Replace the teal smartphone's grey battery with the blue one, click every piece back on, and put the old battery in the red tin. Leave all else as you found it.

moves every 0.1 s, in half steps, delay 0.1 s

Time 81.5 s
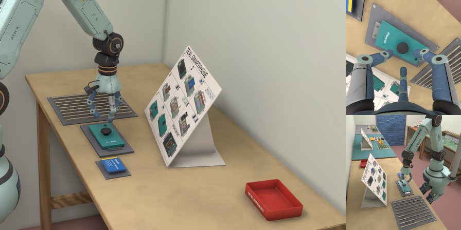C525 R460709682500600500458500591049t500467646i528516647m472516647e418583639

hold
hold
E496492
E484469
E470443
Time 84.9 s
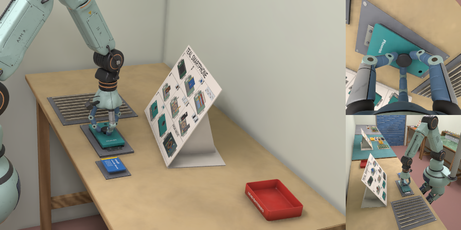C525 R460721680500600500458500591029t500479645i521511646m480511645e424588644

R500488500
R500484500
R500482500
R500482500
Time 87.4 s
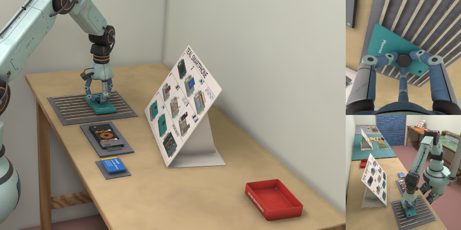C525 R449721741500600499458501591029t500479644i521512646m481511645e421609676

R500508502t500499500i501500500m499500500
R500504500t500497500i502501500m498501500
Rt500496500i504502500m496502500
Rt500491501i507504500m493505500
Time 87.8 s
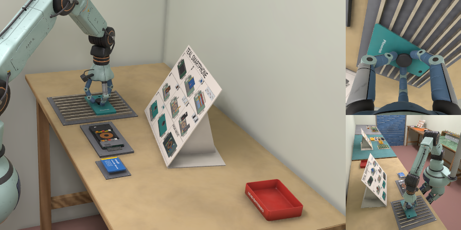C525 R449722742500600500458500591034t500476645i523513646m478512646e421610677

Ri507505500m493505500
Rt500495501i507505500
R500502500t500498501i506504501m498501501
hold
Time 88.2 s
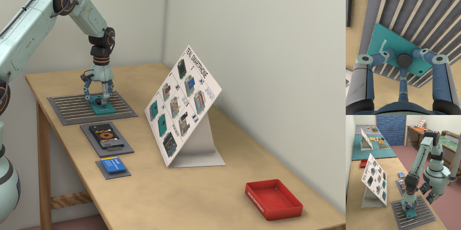C525 R449722742500600500458500591050t500468646i529517646m472517646e421610677

Ri502501500
R500492500t500504499i494496499m505497499
R500474500t500508498i489493497m509494497
R502462490t500505498i492495498m507496497
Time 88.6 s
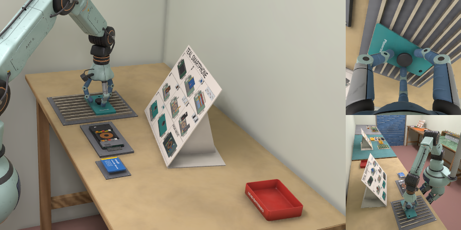C525 R449720742500600500458500591042t500471646i526515645m476514645e420609676

R505466476t500493501i504502501m495503501
R507476454498500498500t500481502i516510503m483510503
R512484428494500498500t500479501i519511502m480512502
R515492410492500498500t500486500
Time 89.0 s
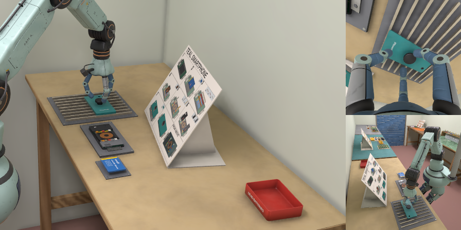C525 R450715734501600499458502591060t500461647i532519647m468518647e420604671

R515498404492500496500t500494500
R515502402490500496500
R515504402488500496500
R515508402488500496500
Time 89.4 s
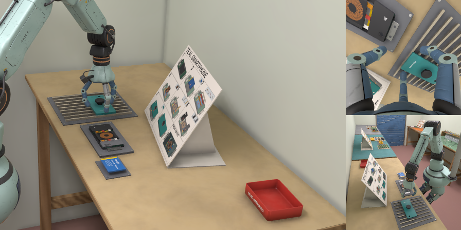C525 R453714710504600492458509590081t500451647i542524647m458524646e420594659

R515510404488502496500
R514512414488502496500
R510512434490500496500
R507512454492500496500
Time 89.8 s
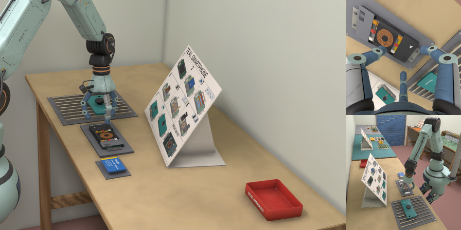C525 R456717693507599485459516590082t500451647i542524647m458525646e420591654

R505510476494500498500
R502506490496500498500
R500502496
hold
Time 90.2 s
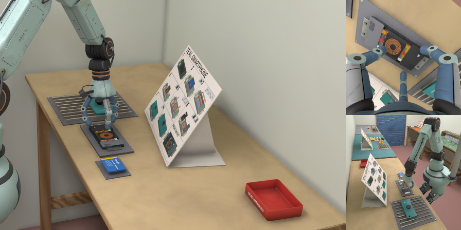C525 R457718688508598482459520589082t500451647i542524647m458525646e421591653

R500500500
hold
R502506500
R502516498498500500500
R502518498
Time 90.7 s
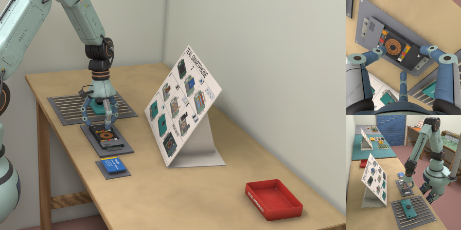C525 R457719688509598482459520589082t500451647i542524647m458525646e422591654

R502514498
R500508500500502500500t500512500i490494500m510494500
hold
R500500502t500512500i490494500m510494500
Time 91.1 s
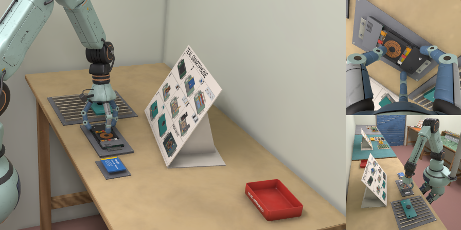C525 R457722688508598481459521589077t500454647i541523647m460524646e422592655

R500500502t500501499i495498499m504498499
R500500502t500502499i491496498m508496498
R500500502t500504498i486494497m513494497
R498500504t500506499i485494497m514494497
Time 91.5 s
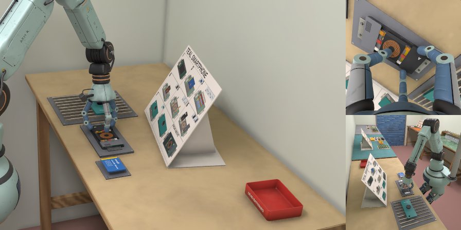C525 R457722688508598481460521589066t500463646i538520647m463520647e422593655

R498500504t500504499
hold
R500498502m514496497
R500496502
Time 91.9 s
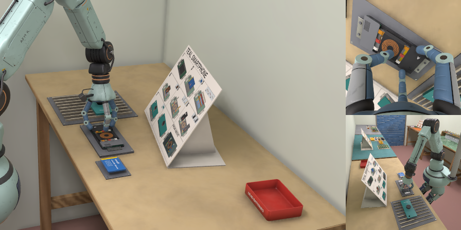C525 R457722689508598481460521589060t500469645i538517647m463517647e422593655

hold
R500496500
hold
R500496500
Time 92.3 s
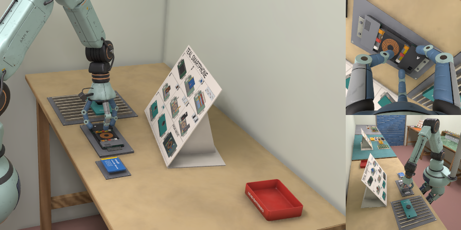C525 R457721689508598481460521589060t500469645i538517647m463516646e422592655

R500496500
R500494500
R500490500
R498486500
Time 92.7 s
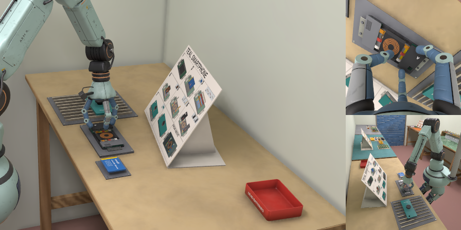C525 R457720689508598481460521589060t500469645i538517647m463516646e422592655

R498484500
R500486500
hold
R500498500
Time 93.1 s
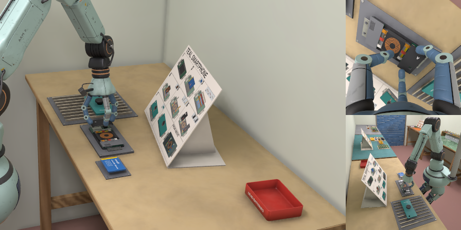C525 R457717689508598481460521589059t500469645i538516647m463516646e420590653

hold
hold
hold
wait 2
Ri486497497
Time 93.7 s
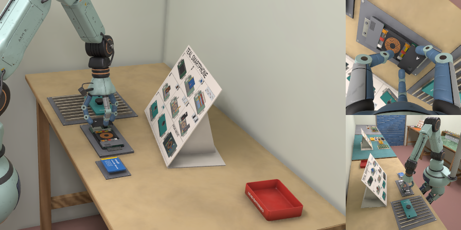C525 R457717689508598481460521589057t500469645i536516647m465515646e420590653

hold
Rt500508499i490495498m509496498
Rt500497502i505503503m495503503
Ri507504503m493504503
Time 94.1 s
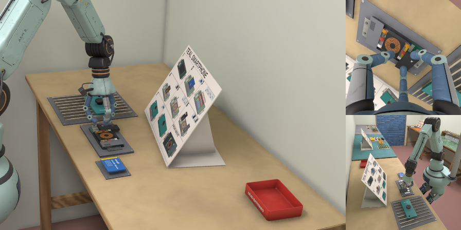C525 R457717689508598481460521589037t500472645i522512644m478513644e420590653

R500496500
R500488500t500498501i503502501m497502501
R508482500500500502500t500488500i511507500m489506500
R518484505498500502500t500485500i513508500m487508500
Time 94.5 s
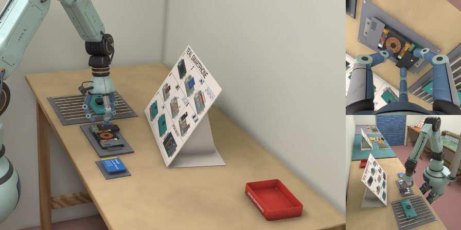C525 R457715689508598481460521589052t500465647i530517647m471517647e420590652

R528494509492504506500
R534508511488508512500
R528514509488508512500
R516512504490506508500
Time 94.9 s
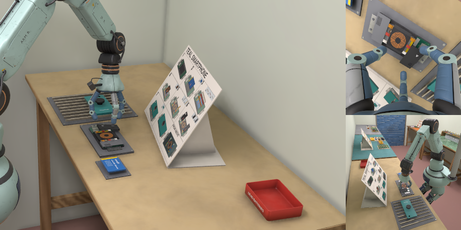C525 R463715691501597475462524589081t500451647i542524647m459524647e424593655

R506508502494504504500
hold
hold
R500502498
R498518498
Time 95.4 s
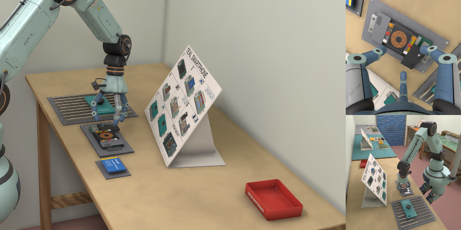C525 R464716691498596471463526589081t500451647i542524647m458525647e427597658

R498534496
R498528496
R500514498t500506500i495497500m505497500
R500506502t500512500i490494500m510494500
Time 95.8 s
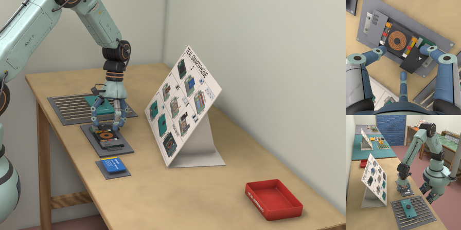C525 R463721690498596471463526589081t500451647i542524647m458524647e428600660

Rt500512500i490494500m510494500
Rt500501500i497499500m503498500
Rt500503499i491497498m508497498
R500502500t500506498i486494497m513494497
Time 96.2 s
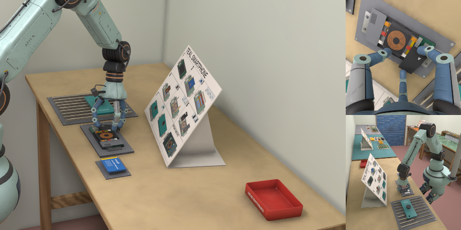C525 R463722691498596471463526589067t500461647i538520647m463520647e428600660

R498502502t500509498i484493496m515493496
hold
R500500502
R500500502
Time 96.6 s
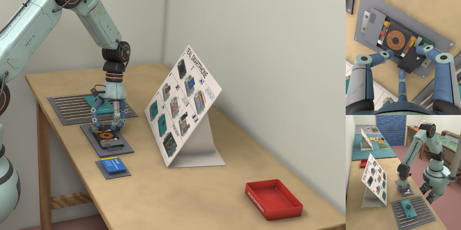C525 R463722691498596471463526589060t500469645i538517646m462516646e428600660

hold
hold
hold
R500496500
R500494500
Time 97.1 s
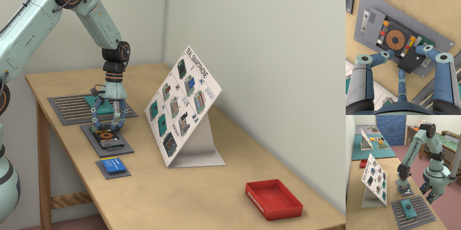C525 R463722691498596471463526589059t500469645i538517646m462516646e428600661

R500490500
R500486500
R500480500
R500480500
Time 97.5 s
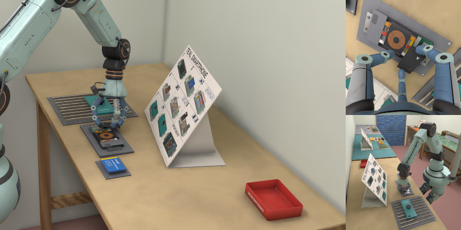C525 R463718691498596471463526589059t500469645i538517646m462516646e427598659

R500488500
R500496500
hold
hold
hold
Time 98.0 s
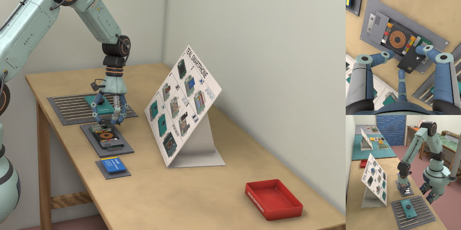C525 R463717691498596471463526589059t500469645i538517646m462516646e427598659

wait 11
R508498510
R517496524502500500500
R529500543504498498500
R538506555506496494500
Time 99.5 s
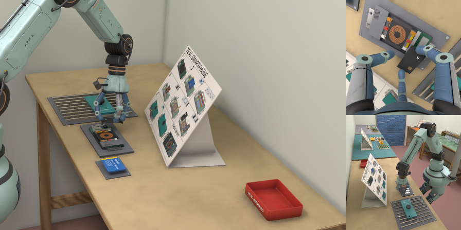C525 R467716696499596472463525589059t500469645i538517646m462516646e428600661

R544516565508494492500
R546522569510494492500
R538528557510494492500
R527530539508494492500
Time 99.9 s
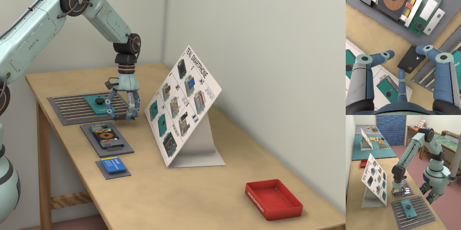C525 R476720709504597477461522589059t500469645i538516646m462516646e431607666

R513524520506496494500
R504514508506498496500i485495497m514496497
R500510502t500495500i490498498m510498498
R500508500t500487502i499503500m501503500
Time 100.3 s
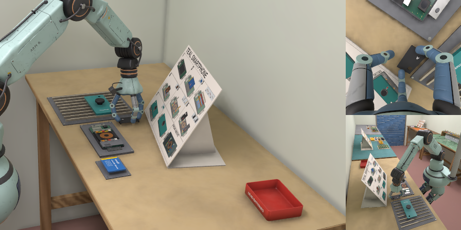C525 R478725713507598481459520589059t500469645i538515646m462516646e433611669

R502506498t500483502i505507500m495507500
Rt500486501i506508500m494508500
R500502498t500493500i506509500m493509500
Ri504508500m497505500
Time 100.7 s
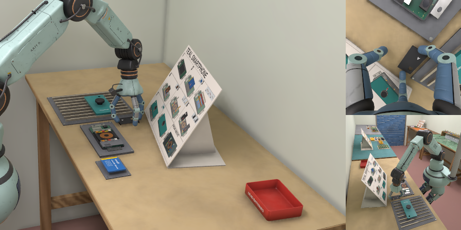C525 R479726713508598482459520589079t500452646i542522646m458522646e433611669

Ri501503500m500502500
Ri500499500m501500500
R500498500i499498500
R500492500
R500484498t500501500m501499500
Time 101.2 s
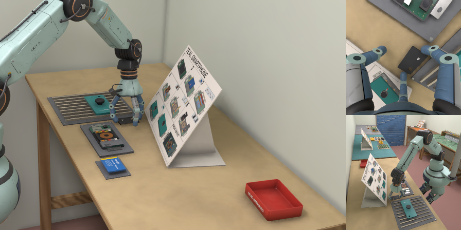C525 R478725713508598482459520589084t500451646i543525646m457525646e433611669

R496478486t500500501
R495474468
R492474444
R486476422t500500499
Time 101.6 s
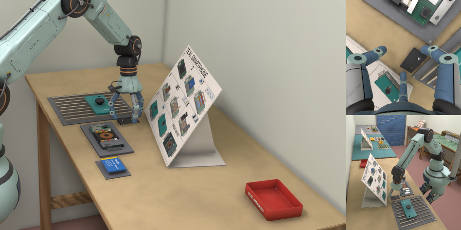C525 R478721709508598482459520589083t500451647i543525646m457525646e432607666

R485482410t500500499
R483486405498500500500
R485492406
R485494404
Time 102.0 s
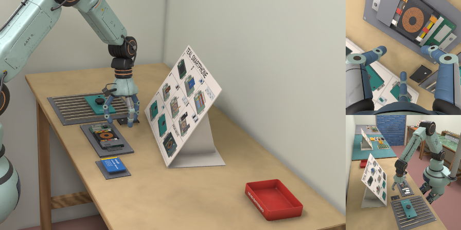C525 R474717688508598482459520589083t500451646i543525646m458525646e428594652

R483498405
R484500412
R488502426
R490504444
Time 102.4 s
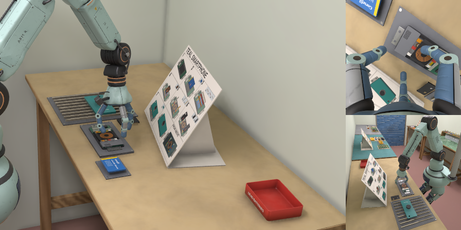C525 R471717670508598482459520589083t500451646i543525646m458525646e425589644

R493506466
R497506482
R500504492
R500502498500500498500
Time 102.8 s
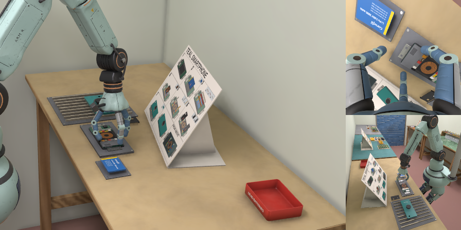C525 R469718661508598482459520589083t500451646i543525646m458525646e424587640

hold
hold
R500510500498500500500
R500520498
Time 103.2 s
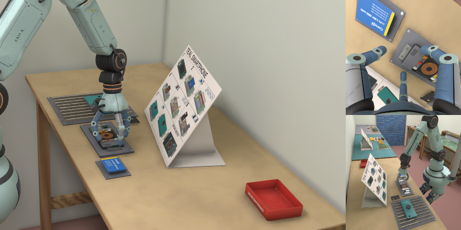C525 R469718661509598482459520589083t500451646i543525646m458525646e425587641

R500518498
R500512500500502500500t500506500i495497500m505497500
Rt500512500i490494500m510494500
R498502502t500512500i490494500m510494500
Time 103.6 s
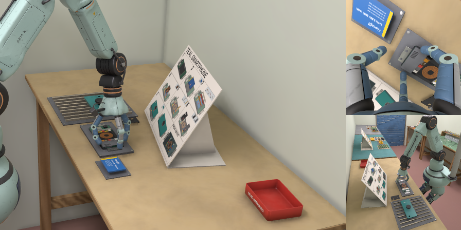C525 R469721661508598481460521589081t500452646i542524646m458524646e426588642

R498500502t500503500i497498500m502498500
R500500502i495498499m504499499
R500500502t500502499i491496498m509496498
R498500504t500506498i487494497m512494497
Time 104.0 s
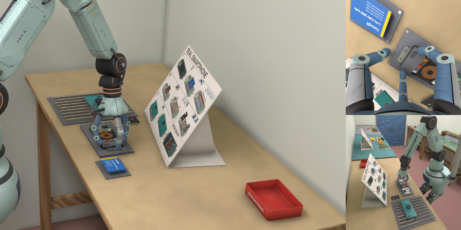C525 R469722661508598481460521589068t500460646i539521647m463520647e426589642

hold
R500498504
hold
R500496502
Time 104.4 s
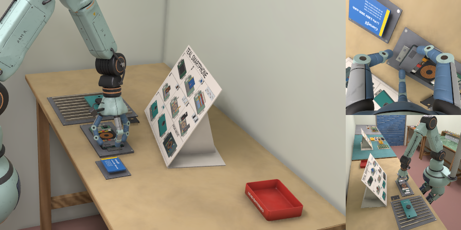C525 R468722662508598481460521589062t500466645i539518646m463517646e426589643

hold
R500498500
R500496500
R500496500
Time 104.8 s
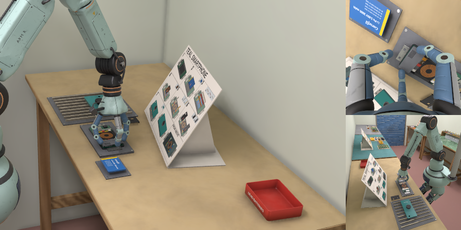C525 R468721662509598481460521589062t500466645i538518646m463516646e426588642

R500496500
R500494500
R500492500
R500488500
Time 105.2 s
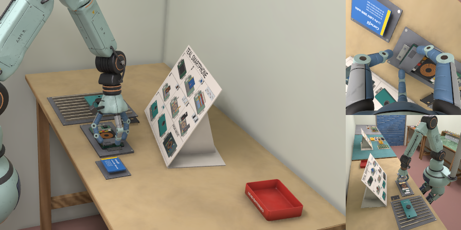C525 R468720662509598481460521589062t500466645i538518646m463516646e425588642

R500484500
R500484500
R500490500
R500496500
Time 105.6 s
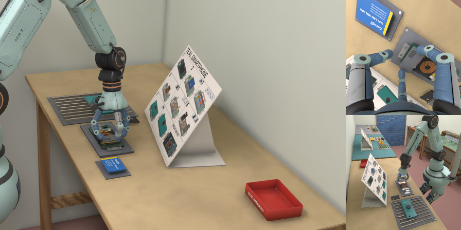C525 R468717662509598481460521589062t500466645i538518646m463516646e423586641

hold
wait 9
R508498492
R520496483
R537498471
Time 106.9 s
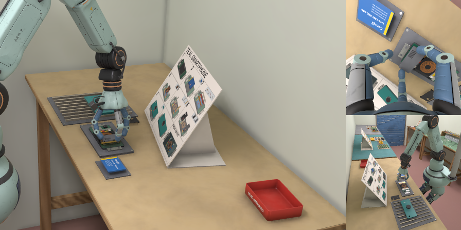C525 R469716662509598481460521589062t500466645i538518646m463516646e423586640

R551502461
R563506452500498500500
R567510448
R568516446
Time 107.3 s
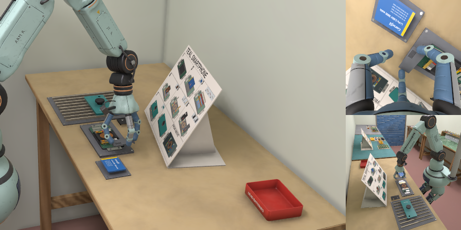C525 R481717652508598481459520589062t500466644i538518646m463516646e430589637

R563520450
R549524463
R535526475
R518520487
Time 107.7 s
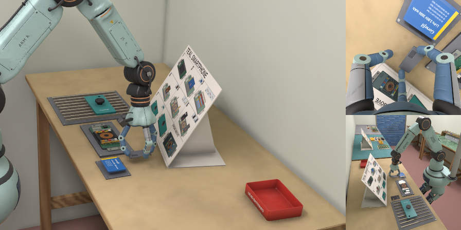C525 R493722643508598481459520589062t500466644i538518646m463516646e438594635

R506512494i487497498m512497498
R500510498500500500500t500496501i491499499m507500499
R500508500t500490502i499503500m500504500
R502504498t500485502i504506500m495507500
